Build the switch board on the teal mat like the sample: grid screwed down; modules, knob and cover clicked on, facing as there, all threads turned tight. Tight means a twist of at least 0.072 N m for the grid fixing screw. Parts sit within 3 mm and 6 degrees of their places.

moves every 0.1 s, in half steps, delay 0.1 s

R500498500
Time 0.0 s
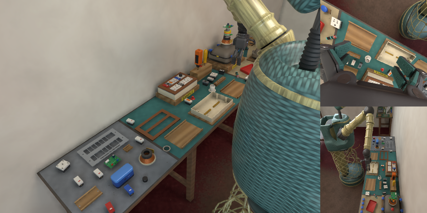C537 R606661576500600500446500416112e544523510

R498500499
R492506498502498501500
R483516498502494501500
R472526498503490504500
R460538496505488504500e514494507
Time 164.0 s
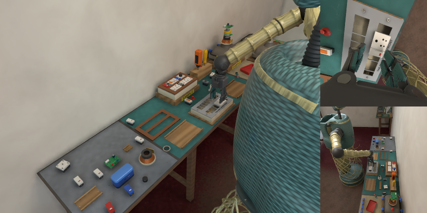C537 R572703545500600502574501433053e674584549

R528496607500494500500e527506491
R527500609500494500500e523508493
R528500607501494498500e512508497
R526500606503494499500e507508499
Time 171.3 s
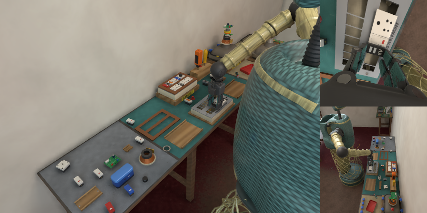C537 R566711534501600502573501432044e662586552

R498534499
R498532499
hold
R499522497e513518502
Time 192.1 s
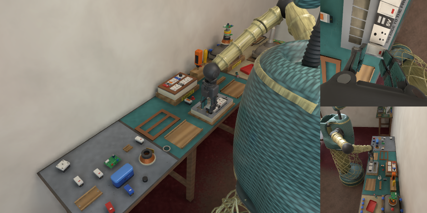C537 R554703521500600502573501432044e648580554

hold
R499510497
R500522496
R499526497
R500526500
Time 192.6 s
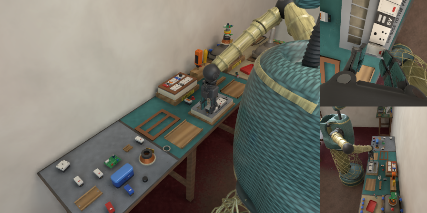C537 R553706521500600502573501432044e647582554

R500532500e493526505
R502546501
R502558501
R501562498
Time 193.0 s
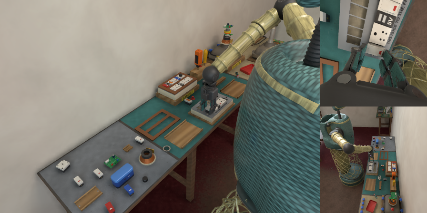C537 R554708521501600504573502432045e645583555

R496546494
hold
R499520497
R499510497
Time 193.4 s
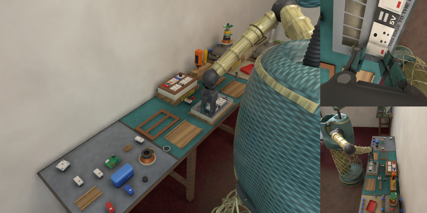C537 R554712521502600503573501432044e643585555

R499502497
R497494496e518508500
Re515506501
R500496500
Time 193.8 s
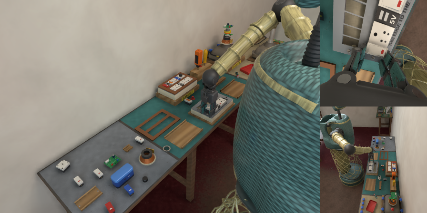C537 R553712520500600502573501432044e645586555

hold
hold
hold
R498500499500500500510
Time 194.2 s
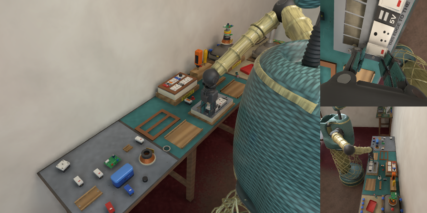C537 R553712521500600502573501432044e646586555

R498500499500500500509
hold
hold
hold
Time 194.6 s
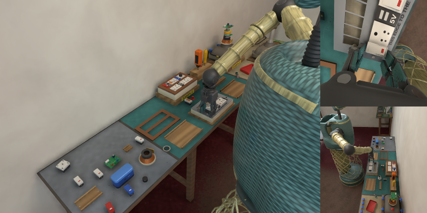C537 R553712520500600502573501432053e645586555

R498496499
R498492499500500500482
hold
hold
R500500500
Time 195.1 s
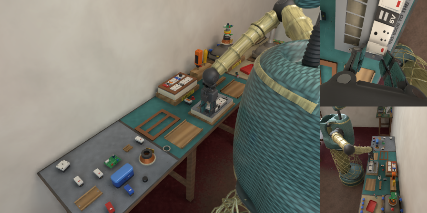C537 R553710520500600502573501432044e646585555

R500500500
R501508498
R501518498
R500526500
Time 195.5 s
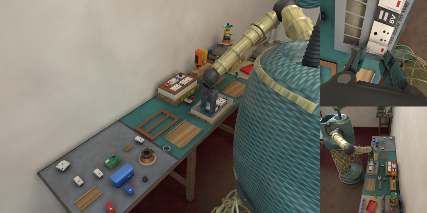C537 R553711520501600503573501432044e644585555

R500534500
R500544500
R500550500
R501550498
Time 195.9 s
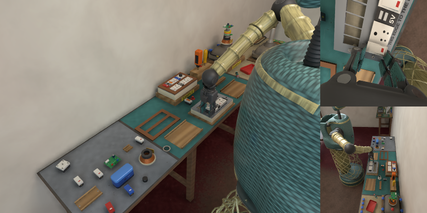C537 R553712520502600504573502432045e643584555

R500540500
R500528500e512526503
R500516500
R500504500
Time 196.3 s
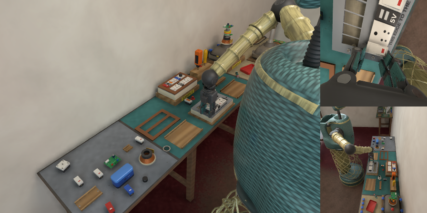C537 R553712520502600503573500432044e643585555

R500496500
R500494500
hold
hold
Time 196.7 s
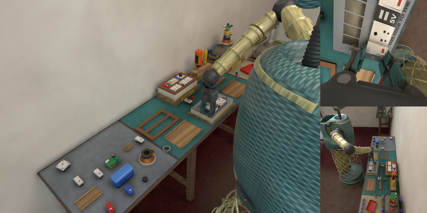C537 R553712521500600502573501432043e645585555

hold
R500500500500500500512
hold
hold
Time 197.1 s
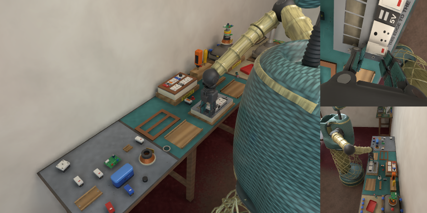C537 R553712521500600502573501432056e645585555

hold
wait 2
R500498500496500503500
R500496500493500505500
R502496501493500505500
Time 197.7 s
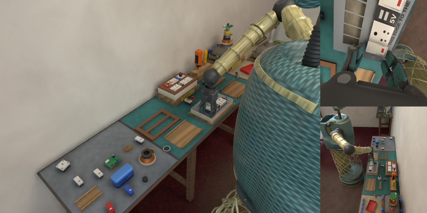C537 R553711521499600501573501432056e646585555

R502496501495500506500
R501496503495500506500
R501496503493500505500
R502496501493500505500
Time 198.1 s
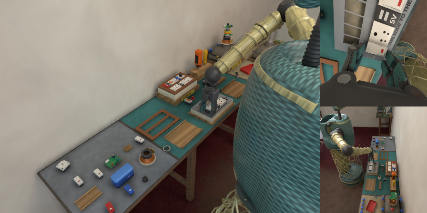C537 R554711521494600496573501432056e651586554

R502496501492500507500e530512497
R502496501492500507500
R501496503493500505500
R501496503495500506500
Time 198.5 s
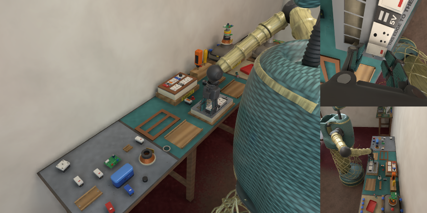C537 R554710521490599490573501432056e657588554

R502496501495500506500
R502496501493500505500
R502496501492500507500
R502496501492500507500
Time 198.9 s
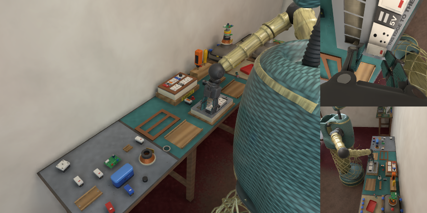C537 R555709522485598486573501432056e662589553

R502496501493500505500
R499496502495500506500
R499496502495500506500
R502496501493500505500e527516495
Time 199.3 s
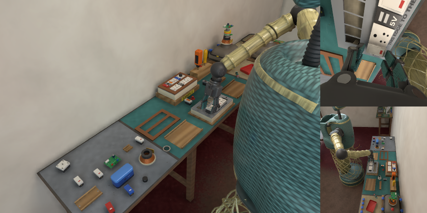C537 R555708522480596481573501432056e667591552

R502496501492500507500
R501496503492500507500
R501496503493500505500
R502496501493500505500
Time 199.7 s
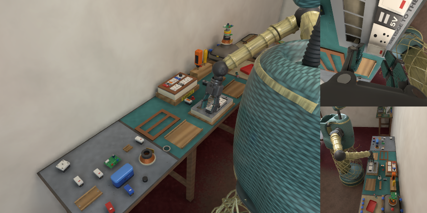C537 R555707523475593475573501432056e674594551

R502496501495500506500
hold
R500498500
hold
